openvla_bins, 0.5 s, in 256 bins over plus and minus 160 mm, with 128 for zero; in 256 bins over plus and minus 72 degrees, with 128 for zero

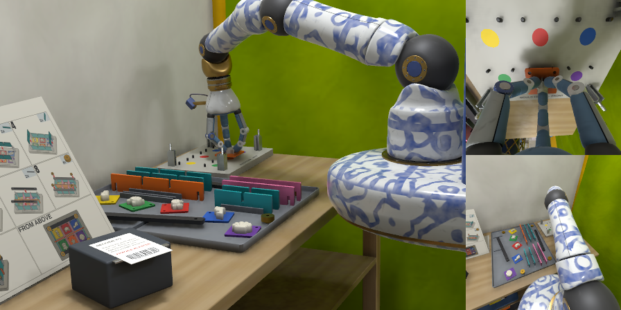R -10 -21 1948, 14 96 25, 82 -25 51, 15, tips 0 -15 145, 10 4 146, -18 10 146. Base. Camera 1286, -4 -97 -24

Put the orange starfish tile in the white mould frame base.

128 137 130 128 128 128 25 128 128 128 133 128 130 121 131 131 128 128 128
